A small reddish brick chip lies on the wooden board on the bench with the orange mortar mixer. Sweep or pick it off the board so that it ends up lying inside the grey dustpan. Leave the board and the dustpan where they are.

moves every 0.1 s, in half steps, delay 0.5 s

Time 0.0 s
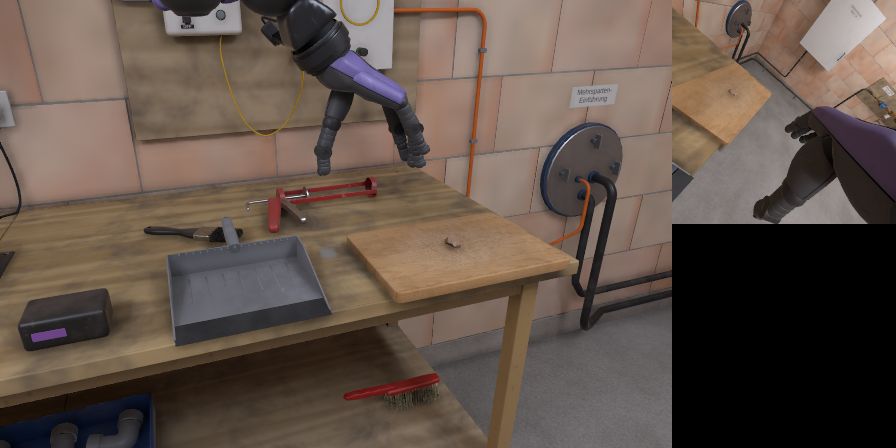C523 R510539396500600501594500533093t515490622i521603619m504605623r487605619l472601598e440477433

hold
B504500500
B513500500
B527500500
B541500501
B552500501
B560499501
B564499501
B566500501
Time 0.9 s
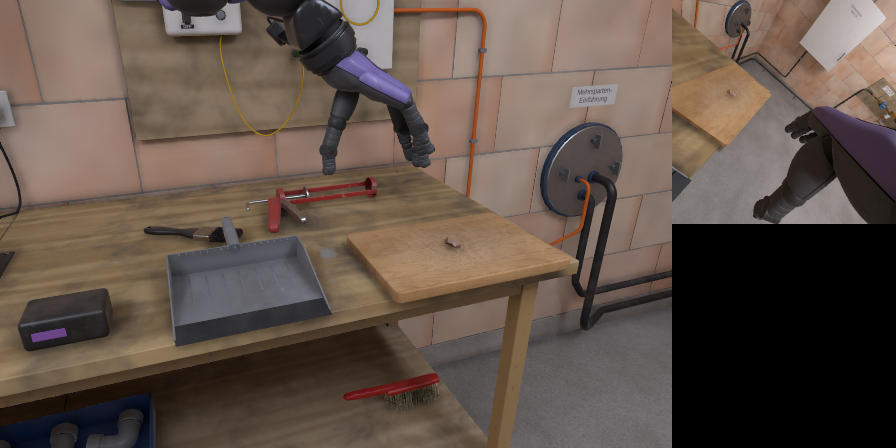C523 R513539397500600501594500533093t515490622i521603619m504605623r487605619l472601598e441477434

B564500501
B559499501
B550499501
B539500501
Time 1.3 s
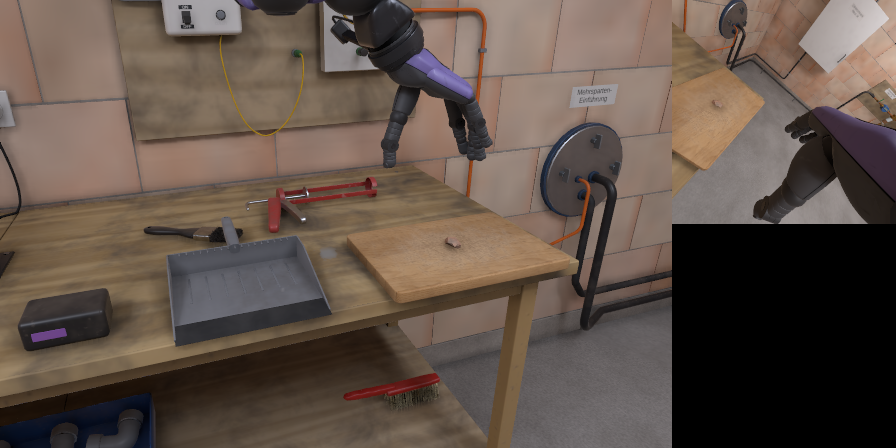C523 R534539405500600501594500533093t515490622i521603619m504605623r487605619l472601598e460477440

B527500500
B514499500
hold
hold
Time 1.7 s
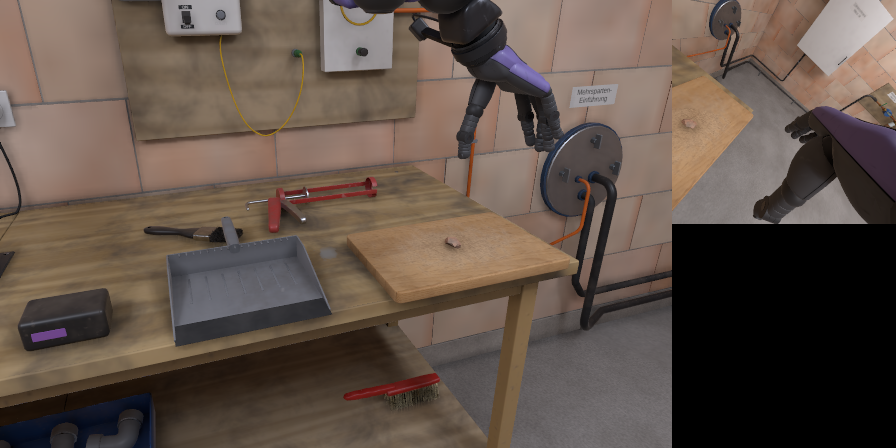C523 R559539413500600501594500534093t515490622i521603619m504605623r487605619l472601598e486477449

hold
hold
hold
R496518518500498500500t500506500i500495502m500494500r500494500l500496502
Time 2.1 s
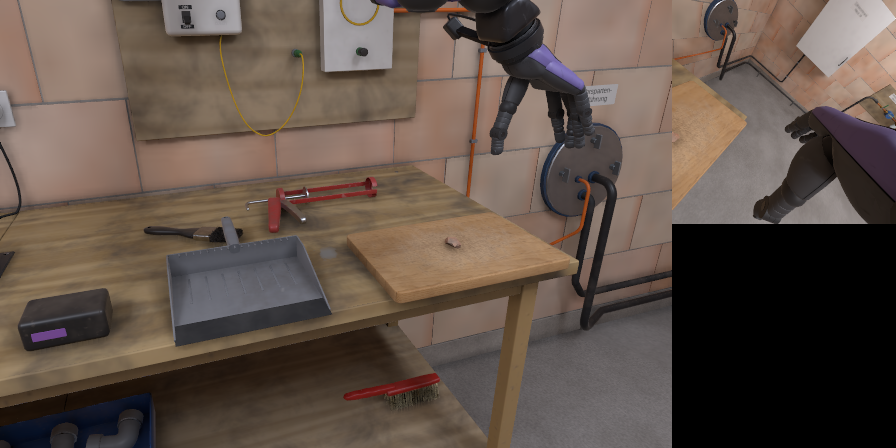C523 R569539417500600500594500534093t515490622i521603619m504605623r487605619l472601598e498477453

R491536539497494501500t500512500i500489503m500488500r500488500l500492504
R485556563497492501500i500489503m500488500
R485560569497490501500t500511500i500489502m500488500r500490500l500495503
R482566576497488501500t500512500i500491501m500488500r500489500l501494502
R483562576497488501500t500507500i500498500m500499500r500493500l501493503
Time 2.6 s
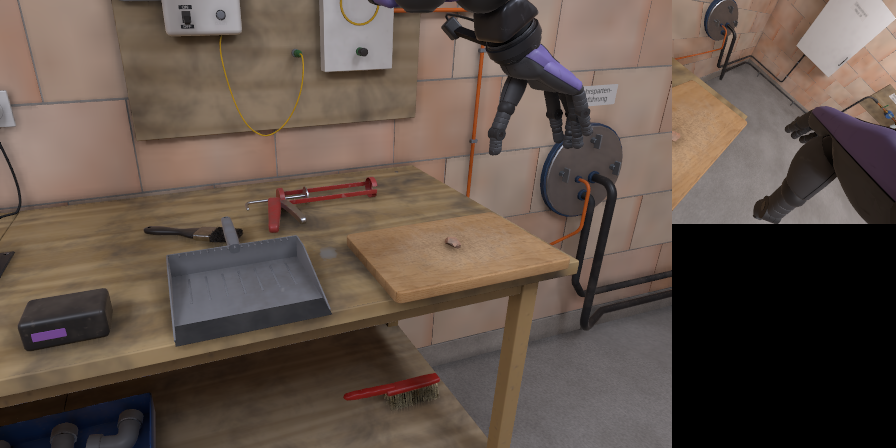C523 R568539417500600501594500534093t515490622i521603619m504605623r487605619l472601598e498477453

R482564578499490502500t501512500i500495501m500497500r500494500l501493503
R482562578500490500500t500497500i500496501m500497500r500499500l500502499
R483564576501490498500t500499500i500495500r500497500l500497501
R483566575501490498500t500498500i500498500m500496500
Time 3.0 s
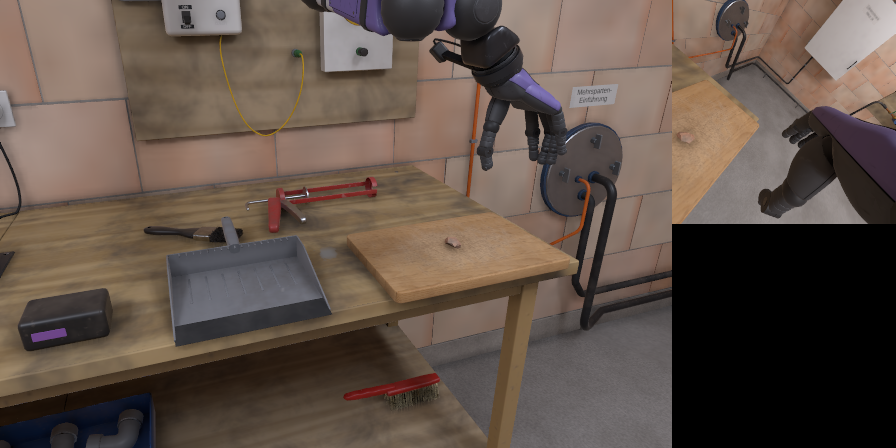C523 R565549427499600499592501539075t515502622i521592622m504592623r488593620l472594602e495485462

R487572569503490499500t500502500
R487576563503490499500t500509499i500498500m500496499
R490578547503492499500t501523496i499489500m500493499
R492576535501496498500t500503500i499500500m500499500
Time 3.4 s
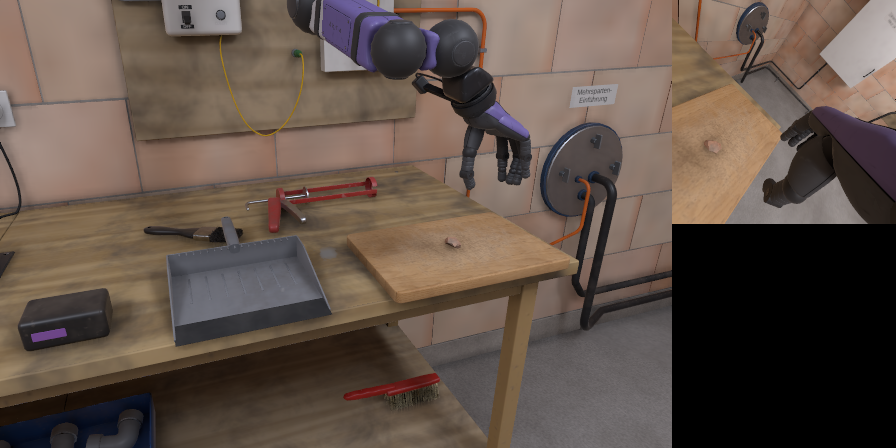C523 R562562444498600498589503546058t515513622i521585623m504586623r488585620l473587605e491494475

R494562517t500494501i500502500m500503501
R495548509
R500524500
R500508500500498500500m500501500
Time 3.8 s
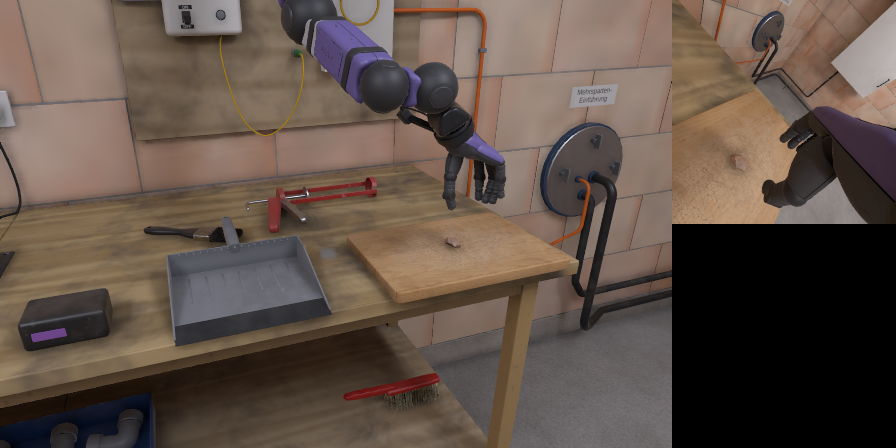C523 R558577458499600499585501552055t515512622i521583623m504582623r488583620l472585606e488499485

hold
hold
hold
hold
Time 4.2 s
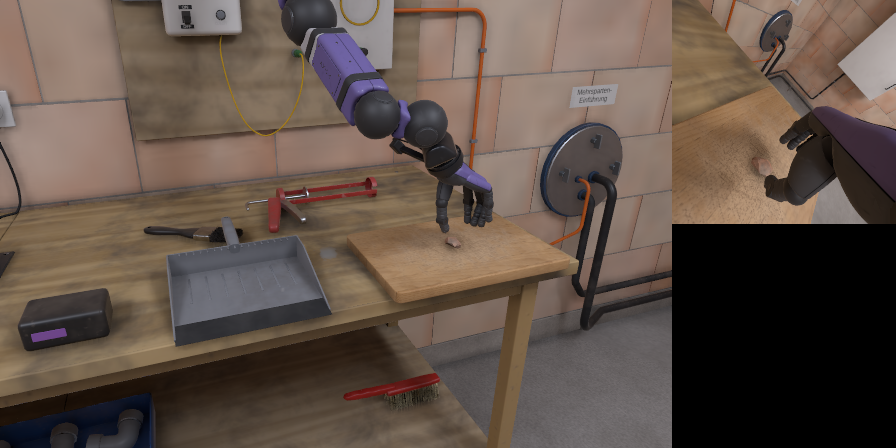C523 R557590463500600500584500554052t515515622i521582623m504582623r488583620l472585606e488499486

R500502500t500505500i500499500m500495500r500496500l500495501
R499506502
R501508504r500496500
R501510504i500499500l500499500
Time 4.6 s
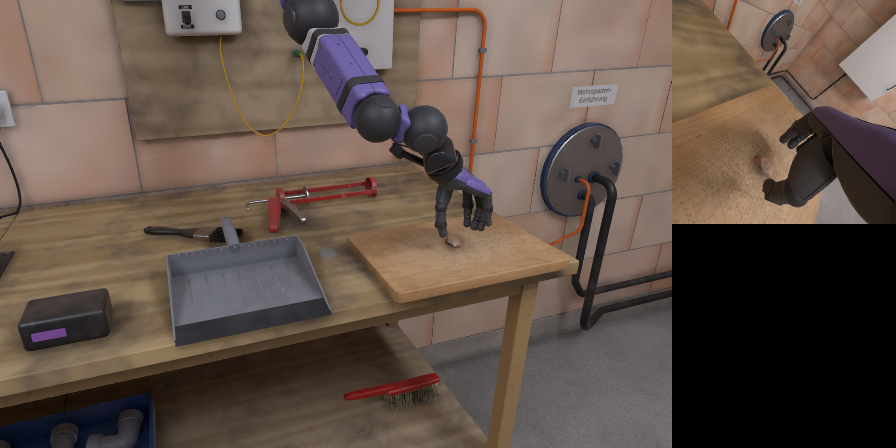C523 R557591463500600500584500555055t515512622i521582623m504583623r488583620l472585606e488499485

R499510504
R499510504t500497500i500504500
R499510504t500506498i500499500m500497499
R499510502t500500499i500501500m500500499
R500510500
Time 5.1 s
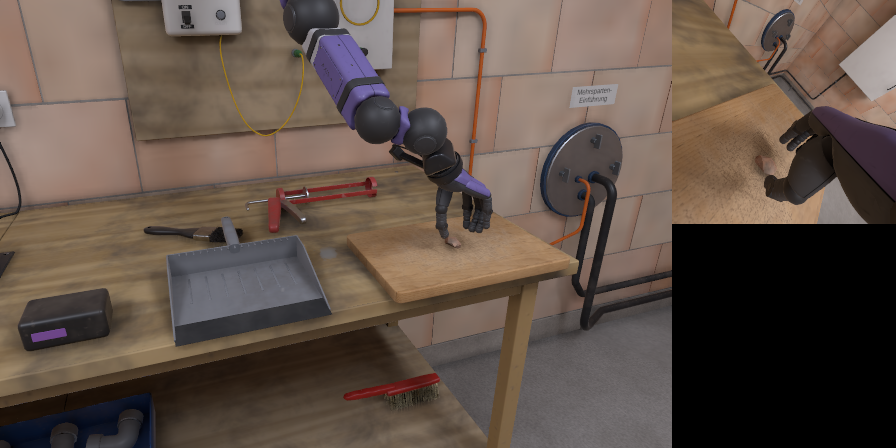C523 R557593464500600500584500555048t515517622i521581623m504578623r488579620l472580607e489499485

R500510500i500500499
R499510502i500499500
R500510500i500498500
R500512500t500504500i500498500m500499500
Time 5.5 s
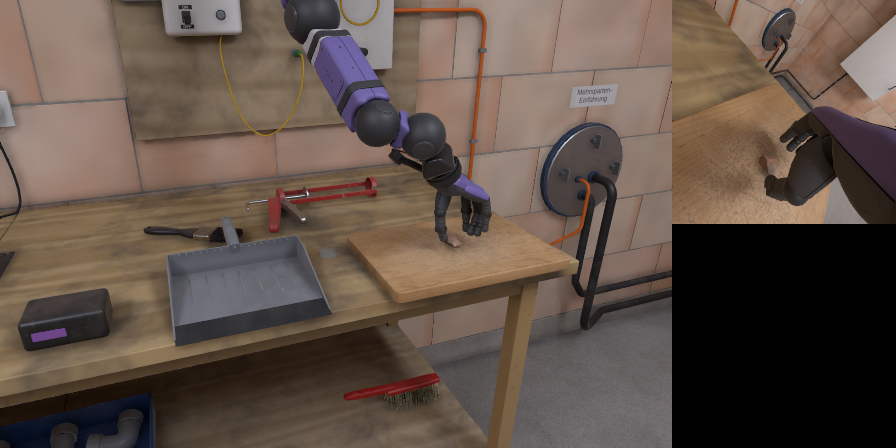C523 R557595464500600500584500555046t515519622i521582623m504577623r488579620l472580606e489498485

R501512498t501514498i500493500m500496500
R500510500t502523494i500488499m500494499
R500510500t500499500i500499500m500500501
R499512502t499488502m500503501l501498501
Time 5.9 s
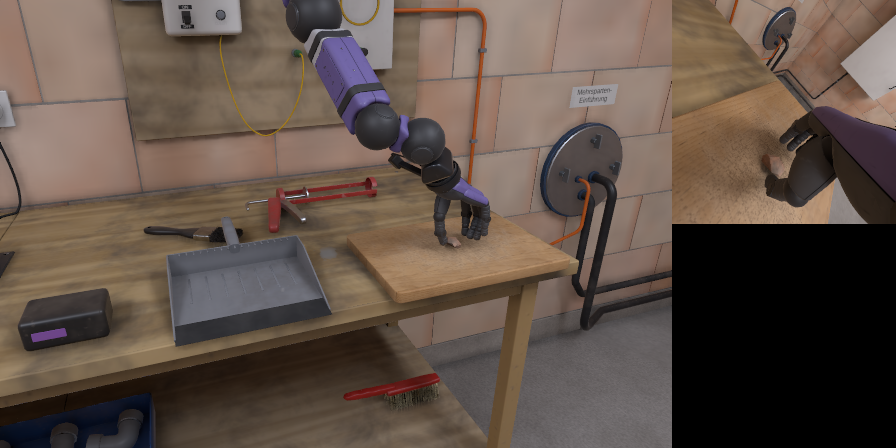C523 R557597465500600500584500555047t515517621i521581623m504578622r488579620l472580606e490498484

R498500499i500506500m500505501
Rt499489502i500507500m500506501l500499500
Rt499491502l499501500
Ri500501500m500501500
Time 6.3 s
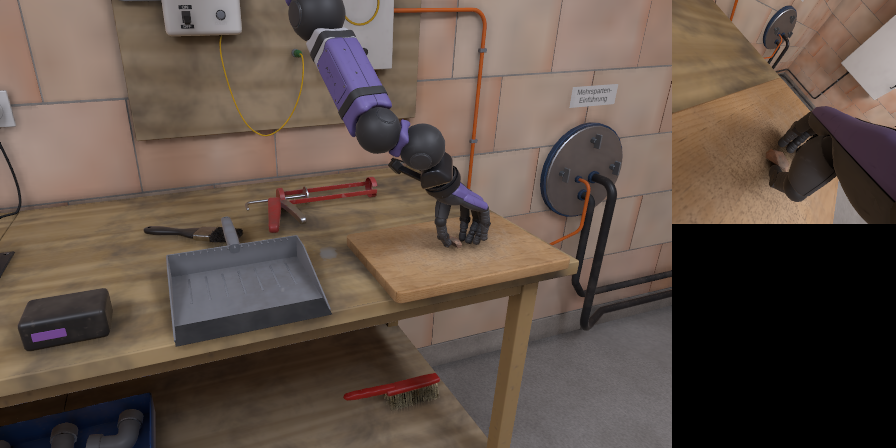C523 R557599464500600500584500555026t516533619i521573623m504574622r488579620l472580606e491497482

Rt499493501i500499500
Rm500499500l500501500
R496502501t499503500i500495500m500495500r500495500l500495501
Rt500502500i500495500
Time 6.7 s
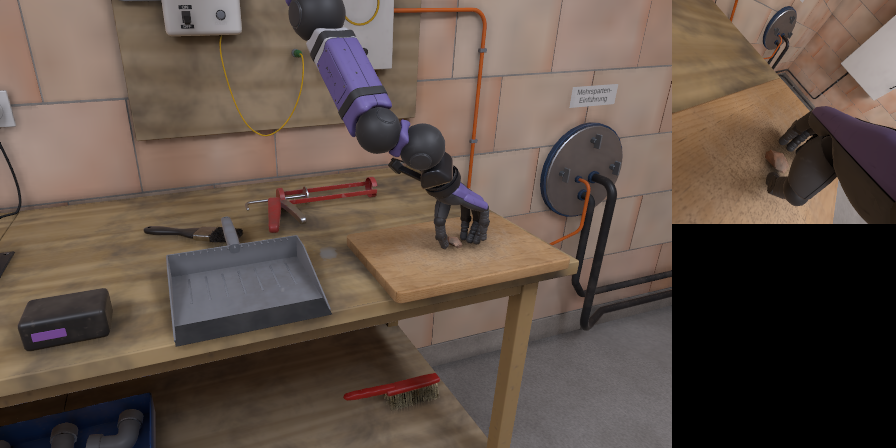C523 R557599464500600500584500555043t515520621i521579623m504578623r488579620l473578607e491497482

Rt500503500i500495500m500495500r500494500
R499502502t500503500i500495500m500495500r500494500l501494500
Rt500504500i500496500m500495500r500494500
Ri500496500m500495500r500494500l500496500
Rt500505500i500496500m500495500r500494500l500495500
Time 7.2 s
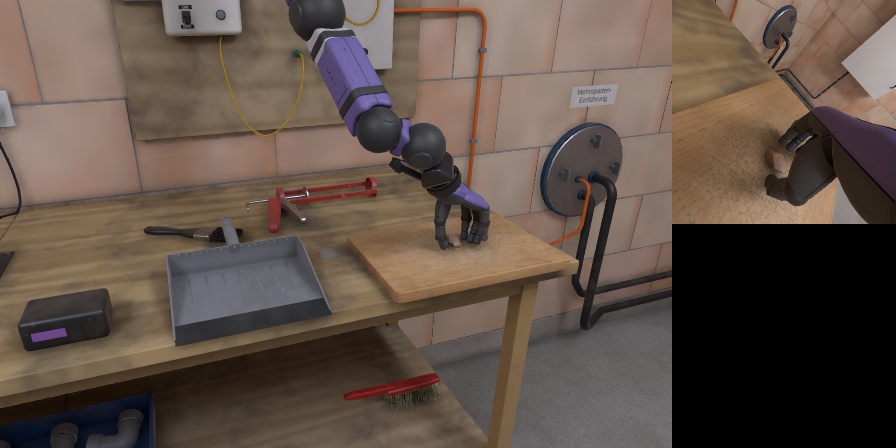C523 R557599464500600500584500555043t515519622i521577623m504576623r488576620l472577607e491497482

Rt500505500i500496500m500495500r500494500l500494500
Rt500506500i500496500m500495500r500494500
Rt500506500i500495500m500495500r500494500l500495500
Rt500507500i500495500m500495500r500494500l500496500
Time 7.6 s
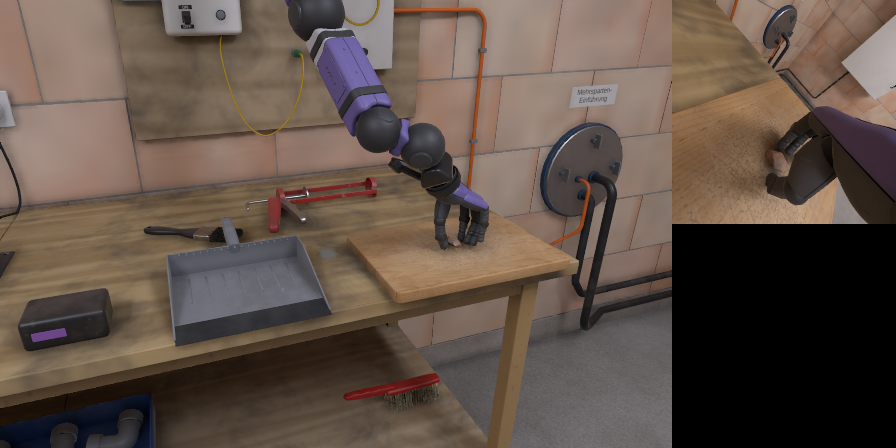C523 R557599464500600500584500555036t515520622i521571623m504570623r488569620l473570608e491497483

Rt500507499i500495499m500495500r500494500l500496500
Rt500508499i500495499m500495500r500494500l500496500
Rt500507499m500495500r500494500l500496500
Rt500502500i500499500m500499500l500495500
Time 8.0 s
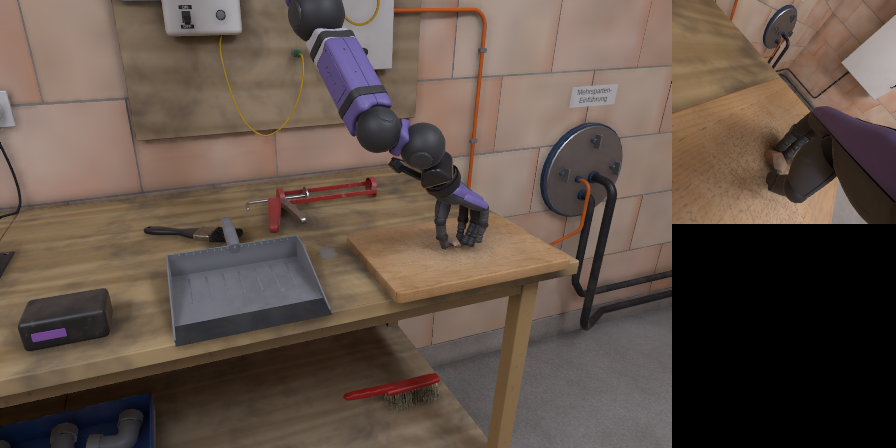C523 R557599464500600500584500555028t515522622i521566623m504564623r488562620l473565608e491497483

Rt501506498i500502500m500499499r500502499l500499500
Rt501512496i500499499m500498498
Rt502517495i500495499m500496498
Rt501513496i499493498r500502500
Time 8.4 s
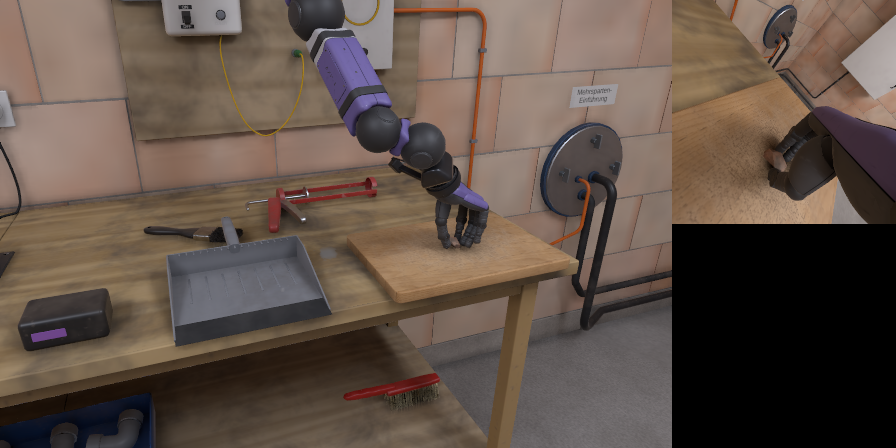C523 R557599464500600500584500555018t515527622i521560622m504559623r488554620l472560608e491497483

Ri499491498m500495498r500500501l500499500
Rt500511497i499490498m500494498r500499500
hold
Rr500499500l500499500
